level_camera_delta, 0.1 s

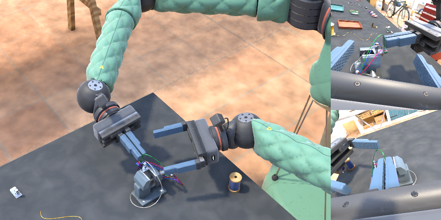R -64 823 730, 59 19 -78, -80 8 -59, 2. L -6 820 736, -97 11 -22, -22 0 98, 110. Camera 1724, 0 68 73, 100 0 0

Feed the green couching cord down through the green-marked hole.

R500502500500500500504 L500500500
